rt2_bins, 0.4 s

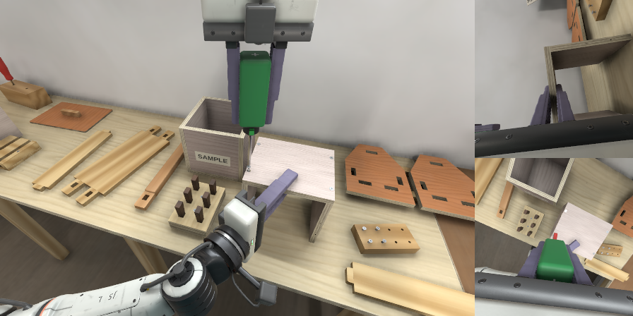R 473 -23 296, 1 0 -100, 0 -100 0, 42. L 454 -103 156, 76 -65 0, 0 0 -100, 12. Base. Head 0 43. Camera 151 0 498, 73 0 -68, 0 -100 0

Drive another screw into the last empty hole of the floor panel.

0 128 127 126 128 128 128 192 128 128 128 128 128 128 255 128 128 128 128 128
